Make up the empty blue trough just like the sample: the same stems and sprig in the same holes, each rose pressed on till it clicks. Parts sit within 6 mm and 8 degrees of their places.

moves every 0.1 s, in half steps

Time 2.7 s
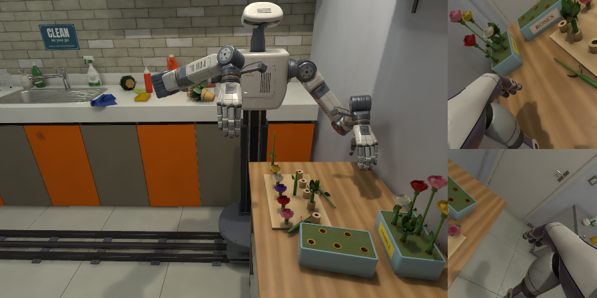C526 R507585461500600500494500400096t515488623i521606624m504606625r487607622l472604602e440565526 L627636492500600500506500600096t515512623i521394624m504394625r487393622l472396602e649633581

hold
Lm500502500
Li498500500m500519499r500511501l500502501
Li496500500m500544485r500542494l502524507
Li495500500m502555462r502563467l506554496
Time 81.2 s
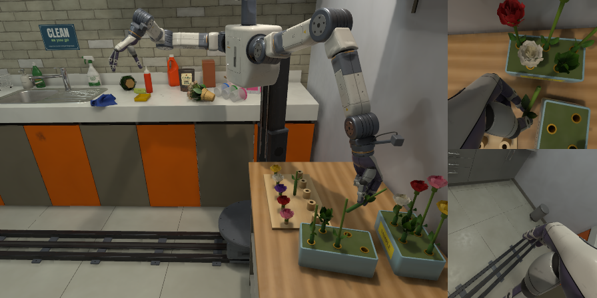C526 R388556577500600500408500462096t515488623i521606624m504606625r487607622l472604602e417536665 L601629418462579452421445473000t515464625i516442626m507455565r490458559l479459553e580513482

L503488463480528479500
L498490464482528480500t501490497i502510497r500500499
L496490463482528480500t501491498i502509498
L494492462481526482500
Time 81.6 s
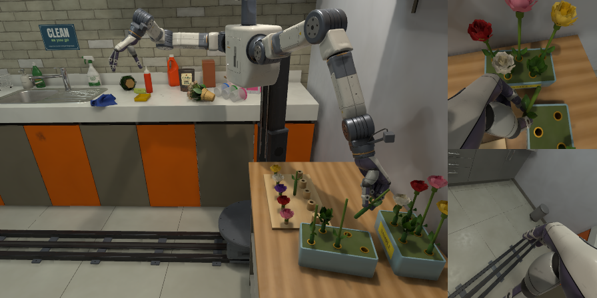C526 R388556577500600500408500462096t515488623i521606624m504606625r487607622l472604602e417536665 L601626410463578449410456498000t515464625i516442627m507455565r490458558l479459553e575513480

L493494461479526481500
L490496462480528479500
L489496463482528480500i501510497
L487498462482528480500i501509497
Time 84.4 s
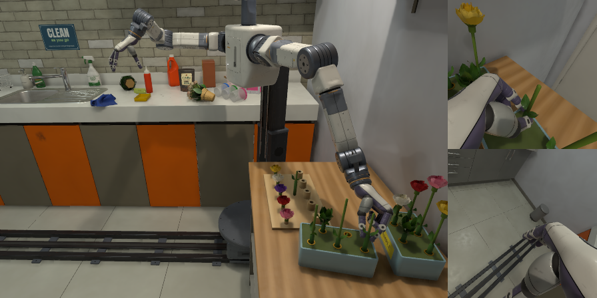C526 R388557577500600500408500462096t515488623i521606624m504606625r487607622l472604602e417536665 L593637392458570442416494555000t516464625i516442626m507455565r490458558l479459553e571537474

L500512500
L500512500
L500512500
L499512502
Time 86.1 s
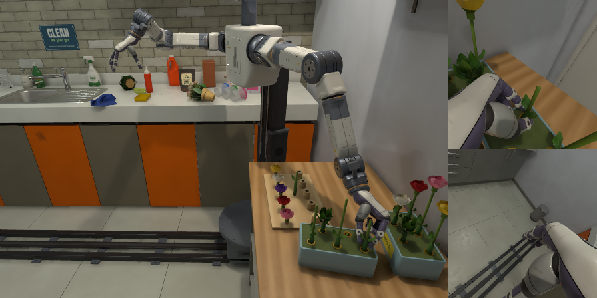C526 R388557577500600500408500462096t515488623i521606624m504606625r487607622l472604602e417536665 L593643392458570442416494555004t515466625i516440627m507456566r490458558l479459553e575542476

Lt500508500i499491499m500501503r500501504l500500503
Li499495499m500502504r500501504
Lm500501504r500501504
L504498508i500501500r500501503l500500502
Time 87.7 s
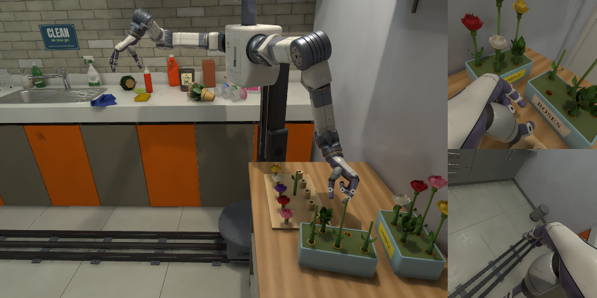C526 R388557577500600500408500462096t515488623i521606624m504606625r487607622l472604602e417536665 L588638437458570443418497557014t515473625i515432626m506456574r490460566l478461560e564529473

L476502607498504499500
L476502607498504499500
L477502605498504499500
L476502607500504500500
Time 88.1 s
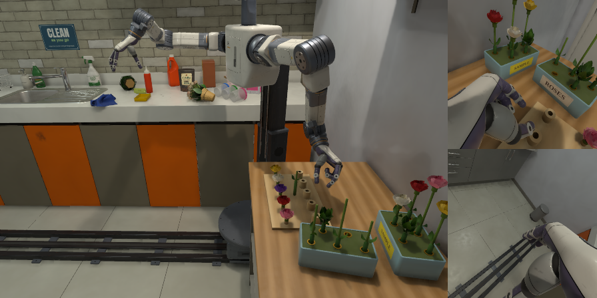C526 R388557577500600500408500462096t515488623i521606624m504606625r487607622l472604602e417536665 L583638460458571444419499559014t515473625i515432626m506456574r490460566l478461560e568533474

L472504605500504500500
L468508600498504499500
L464514592498504499500
L464520563
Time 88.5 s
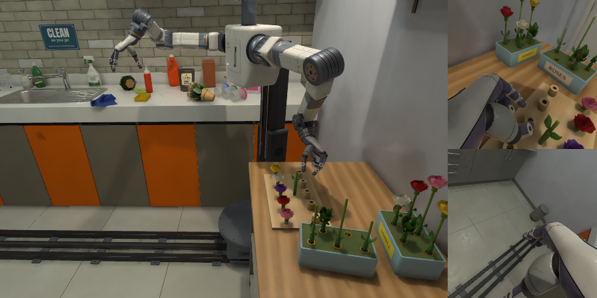C526 R388557577500600500408500461096t515488623i521606624m504606625r487607622l472604602e417536665 L577639481457571444421500561014t515473625i515432626m506456574r490460566l478461560e578544477

L470526523500504500500
L477524494
hold
hold
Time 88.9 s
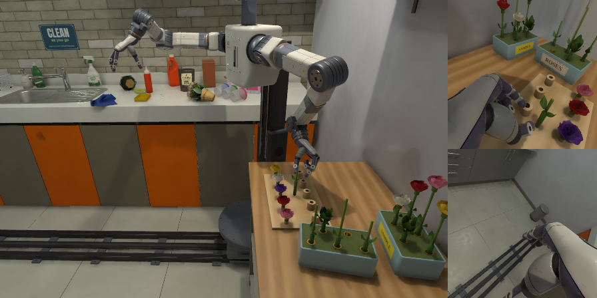C526 R388557577500600500408500462096t515488623i521606624m504606625r487607622l472604602e417536665 L572643483456571445422500562014t515473625i515432626m506456574r490460566l478461560e582549479

hold
hold
hold
L493508493
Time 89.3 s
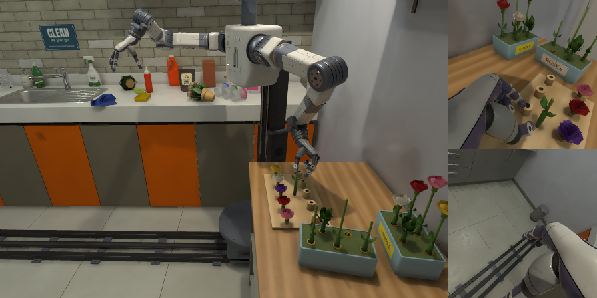C526 R388556577500600500408500462096t515488623i521606624m504606625r487607622l472604602e417536665 L572643483456571445422500562014t515473625i515432626m506456574r490460566l478461560e582548479

L487516484
L484520477
L483520476499498502500
L483514479
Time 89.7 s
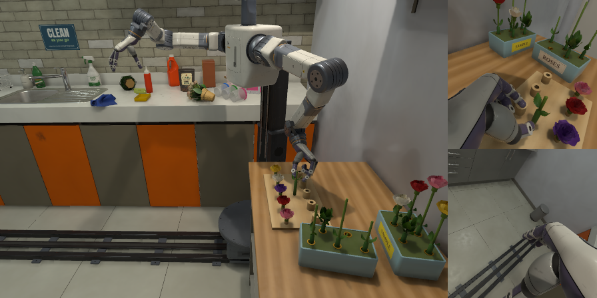C526 R388557577500600500408500462096t515488623i521606624m504606625r487607622l472604602e417536665 L569647479456571444421500562014t515473625i515432626m506456574r490460566l478461560e582550479

L486508481500500500500
L485504480
L486502481
L492502490
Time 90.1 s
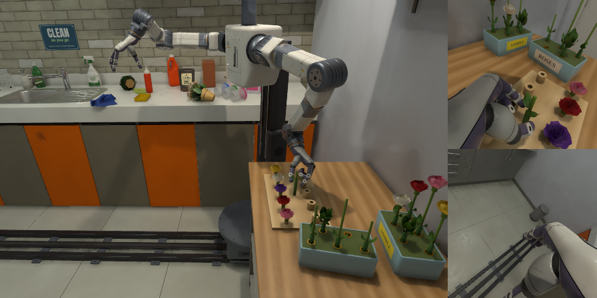C526 R388556577500600500408500462096t515488623i521606624m504606625r487607622l472604602e417536665 L566648475456571444421500562014t515473625i515432626m506456574r490460566l478461560e581549478

hold
hold
Lt500494500i500506500
L500500500
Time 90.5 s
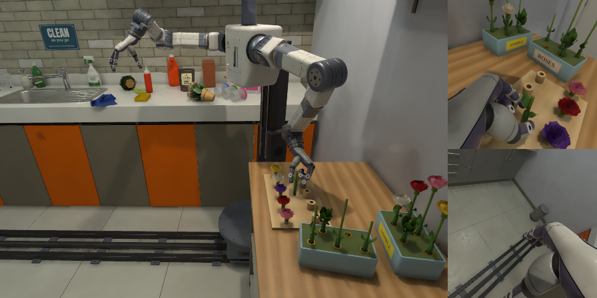C526 R388556577500600500408500461096t515488623i521606624m504606625r487607622l472604602e417536665 L566648475456571444421500562010t515471625i515435626m506456574r490460566l478461560e581549478

Lt500494500i501507500
Lt500494500i501507500
Lt500495500i501506500
Lt500494500i501507500
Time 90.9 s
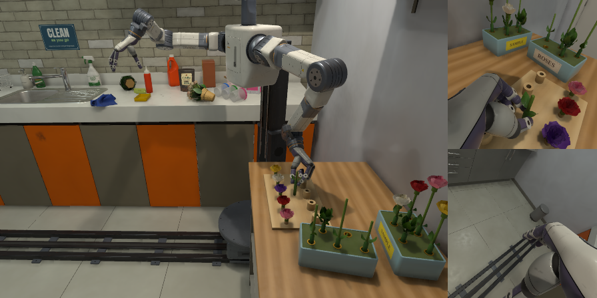C526 R388557577500600500408500462096t515488623i521606624m504606625r487607622l472604602e417536665 L566648475456571444421500562002t515465625i516441626m506456574r490460566l478461560e581549478

Lt500496498i500505498
Lt500491496i501509496m500500498r500499498l501499498
Lt501486494i502513494m500500497r500500497
Lm500500497r500500497l501500497
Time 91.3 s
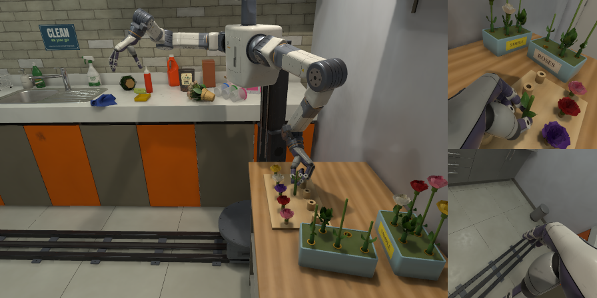C526 R388557577500600500408500462096t515488623i521606624m504606625r487607622l472604602e417536665 L566648475456571445421500562000t515464624i516443625m506456572r490460564l479460558e581549478

Lm500500497r500500497l501500497
Lm500500497r500500497
Lm500500497r500500497l500500498
Lm500500497r500500497l500500498
hold
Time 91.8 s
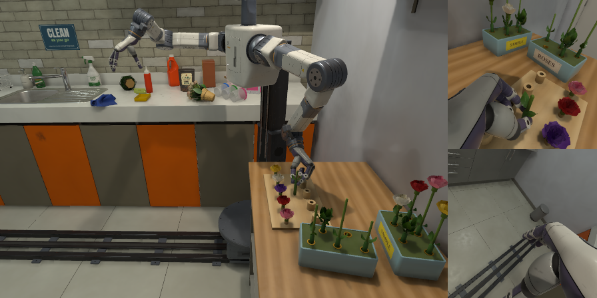C526 R388557577500600500408500462096t515488623i521606624m504606625r487607622l472604602e417536665 L566648475456571444421500562000t515464624i516443625m506456567r490460559l479460554e581549478

Lm500500497r500499497l500499498
hold
L500496500
L500482500m500499497r500499499l500499498
L502466497
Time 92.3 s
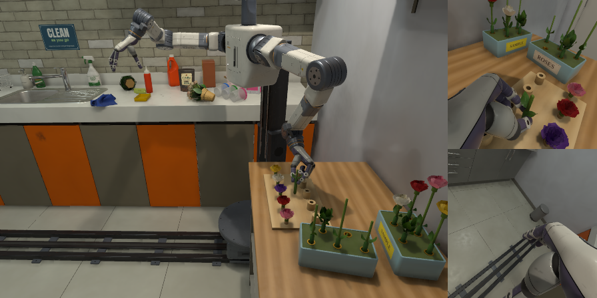C526 R388556577500600500408500462096t515488623i521606624m504606625r487607622l472604602e417536665 L566646474456571444421500562000t515464624i516443625m506455564r490459557l478459552e580548478

L508452474500498500500
L515444450500494500500t502487496r499499499
L525450425500492500500
L530462409498492499500
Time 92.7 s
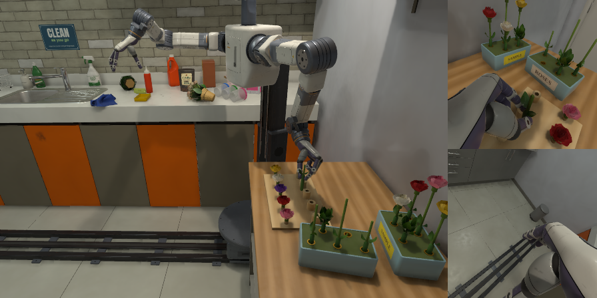C526 R388557577500600500408500462096t515488623i521606624m504606625r487607622l472604602e417536665 L570635463458571443419500559001t515464624i516443625m506455563r490458556l478459551e569533474

L533470402498492499500
L534474400500492500500
L536476398501492498500
L534476400501492498500
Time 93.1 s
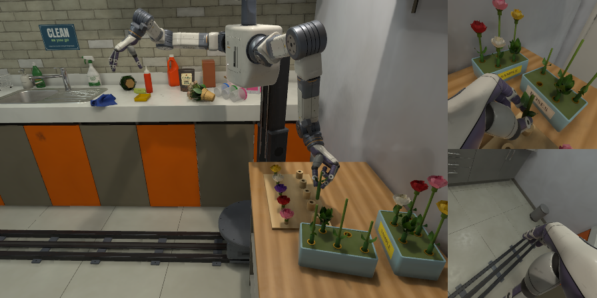C526 R388556577500600500408500461096t515488623i521606624m504606625r487607622l472604602e417536665 L577630441462571440416500554001t515464624i516443625m506455563r490458556l478459551e560522473

L533476402500492500500
L536478401500492500500
L534480400501492498500
L533484402501492498500
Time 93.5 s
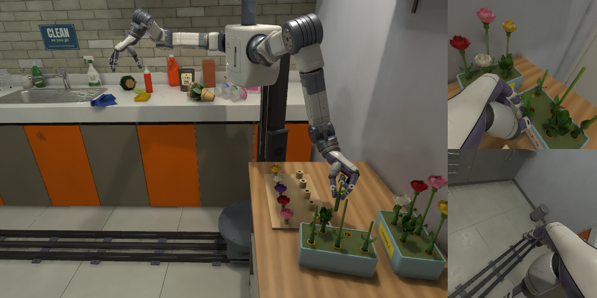C526 R388557577500600500408500461096t515488623i521606624m504606625r487607622l472604602e417536665 L584626420465571439413500550001t515464624i516443625m506455563r490458556l478459551e557518474

L528502410500492500500
L519522423500492500500
L509534451
L501536477
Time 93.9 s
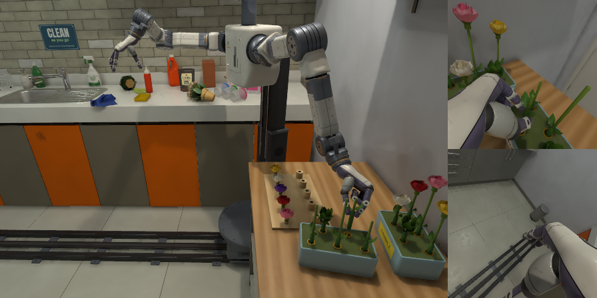C526 R388557577500600500408500461096t515488623i521606624m504606625r487607622l472604602e417536665 L588630406467571437411499546001t515464624i516443625m506455563r490458556l478459551e561523473

L499524494
L499508502
hold
hold
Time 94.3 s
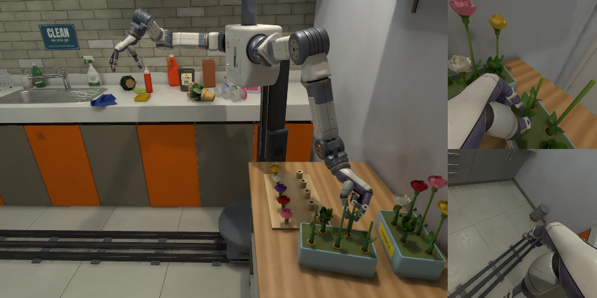C526 R388557577500600500408500462096t515488623i521606624m504606625r487607622l472604602e417536665 L587632406467571437411500546001t515464624i516443625m506455563r490458556l478459551e562526473

L500502500
L500506500498500499500
L499510502
L498512503498500499500
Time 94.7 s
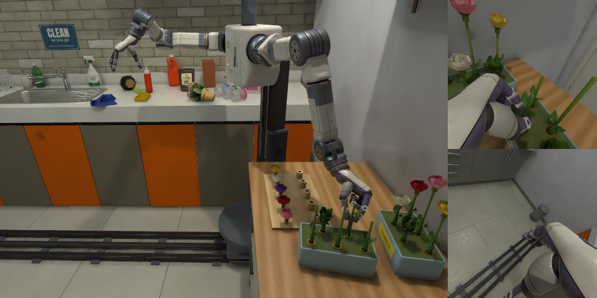C526 R388557577500600500408500462096t515488623i521606624m504606625r487607622l472604602e417536665 L587634406468570437411501546001t515464624i516443625m506455563r490458556l478459551e563527473

L498512503497500498500
L499512502
L500512500
L500512500
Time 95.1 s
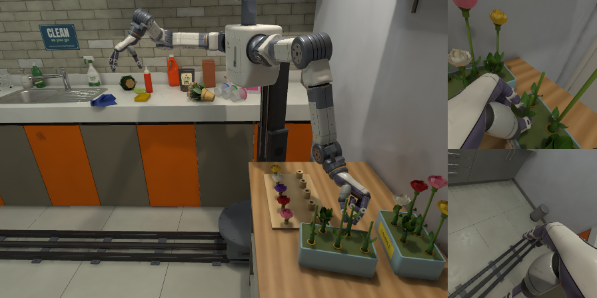C526 R388557577500600500408500461096t515488623i521606624m504606625r487607622l472604602e417536665 L587636406468570436411502546001t515464624i516443625m506455563r490458556l478459551e565529473

L500512500
L500510500
L500510500
L500512500
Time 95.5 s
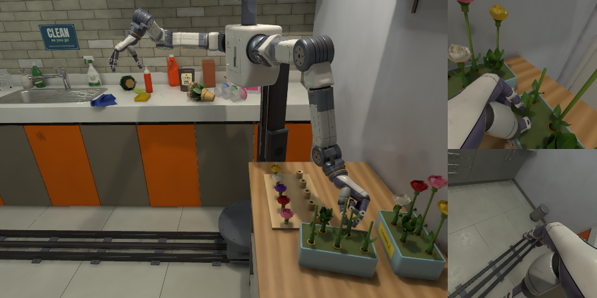C526 R388557577500600500408500461096t515488623i521606624m504606625r487607622l472604602e417536665 L587639406468570436411502546001t515464624i516443625m506455563r490458556l478459551e567531473

L500512500
L500512500
L500512500
L500512500
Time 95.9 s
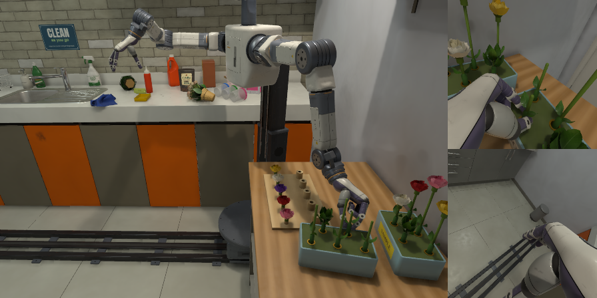C526 R388557577500600500408500461096t515488623i521606624m504606625r487607622l472604602e417536665 L587641406469570436411502546001t515464624i516443625m506455563r490458556l478459551e569534474

L500512500
L500512500
L500512500
L500508500
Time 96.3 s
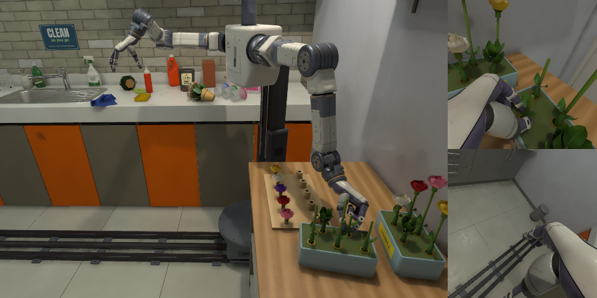C526 R388557577500600500408500461096t515488623i521606624m504606625r487607622l472604602e417536665 L587644406468570436411502546001t515464624i516443625m506455563r490458556l478459551e571536474

hold
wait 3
L499502502
hold
hold
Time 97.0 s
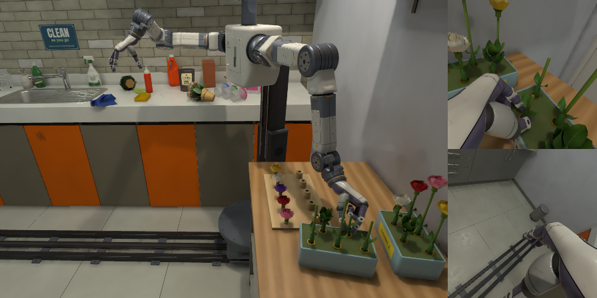C526 R388557577500600500408500462096t515488623i521606624m504606625r487607622l472604602e417536665 L587644406468570436411502546000t516464624i516443625m506455563r490458556l478459551e571537474

Lt500489497i502511496r500499500
L501502503t500496499i501505499
Lt500501500i500499500r500501500
Lt500503500i499498500r500501500
L502502501t500505500i499496500
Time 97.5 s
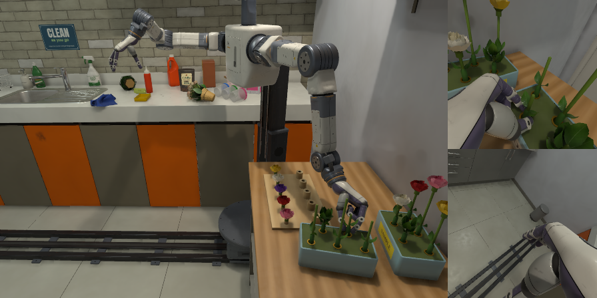C526 R388557577500600500408500462096t515488623i521606624m504606625r487607622l472604602e417536665 L587644407468570436411502546004t516466624i516440626m506455563r490458556l478459551e571537474

Lt499509500i499491499m500501504r500500503l500501503
Lt499507500r500501504
Li500495500m500501507r500501507l501502506
L501498498t500501500
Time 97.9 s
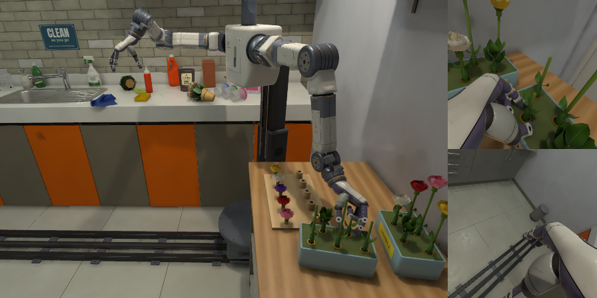C526 R388557577500600500408500462096t515488623i521606624m504606625r487607622l472604602e417536665 L587644407468570436411502546015t515474624i515432625m507456568r490459562l478461556e571537474

L499496497m500499504r500500504l500500503
Li500501500m500500502r500500502l500500502
Lm500500502r500500502
Lm500500502
Lm500500502l501500501
L504498508
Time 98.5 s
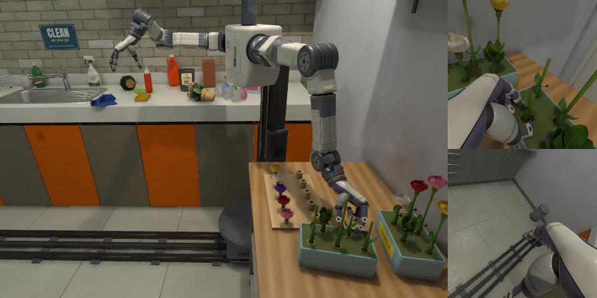C526 R388556577500600500408500462096t515488623i521606624m504606625r487607622l472604602e417536665 L587644406468570436411502546015t515474624i515432626m507456573r490459566l478461559e571536474

L511494522m500500502
L518490537502498501500
L521488544503494502500
L517490546507486507500t500512500i500488500
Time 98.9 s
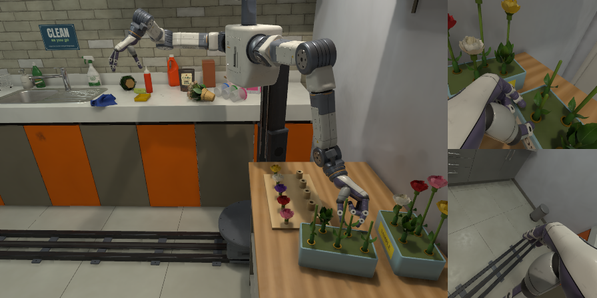C526 R388557577500600500408500462096t515488623i521606624m504606625r487607622l472604602e417536665 L591642413469570436410501544015t515474624i515432626m507456574r490459566l479461559e568533473

L511492544510478514500t500515500i500485500
L501494542513472516500i500488500
L495494543516468518500
L489494541516468518500
